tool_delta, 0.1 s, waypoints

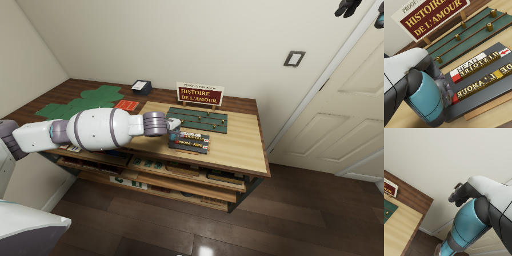R 396 47 407, 0 100 0, 20 0 98, 119, tips 21 -14 152, 30 130 154, 6 130 155. L -87 569 449, 1 100 1, -20 1 -98, 0, tips 29 -55 100, 26 -60 153, 8 -55 93. Base. Head 12 47. Camera 628, 0 74 68, 100 0 0

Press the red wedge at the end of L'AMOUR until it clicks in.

R500500500500500500500 L500500493499499500500t500500500i500502500m500500500 B500500500
